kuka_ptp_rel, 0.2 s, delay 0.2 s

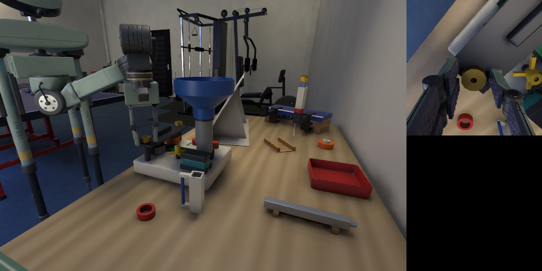R joints -52 111 84 80 70 99 -4, 781 88 120, 0 0 -100, 46 89 0, 36. Torso joints 545. Base. Camera 1266 -189 313, -65 68 -34, 72 69 0

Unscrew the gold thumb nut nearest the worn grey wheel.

PTP_REL {A1 0.21, A2 -1.58, A3 -1.85, A4 -0.02, A5 1.77, A6 1.57, A7 23.41}
